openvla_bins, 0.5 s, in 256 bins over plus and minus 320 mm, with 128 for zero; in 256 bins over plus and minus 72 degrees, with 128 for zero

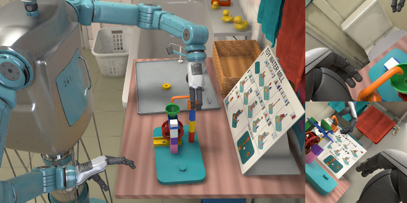R -107 230 1104, 67 47 58, 69 -69 -24, 96, tips 15 -12 123, 21 106 124, 4 106 125. L 138 0 1211, 4 79 61, -7 -61 79, 38, tips 14 -20 125, 22 -73 125, 4 -73 125. Base. Camera 930, -4 -81 -59

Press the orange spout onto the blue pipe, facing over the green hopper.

128 128 128 128 128 128 255 128 128 128 128 128 128 128 128 128 128 126 126 127 128 128 99 128 128 128 128 128 128 128 128 128 128 128 128
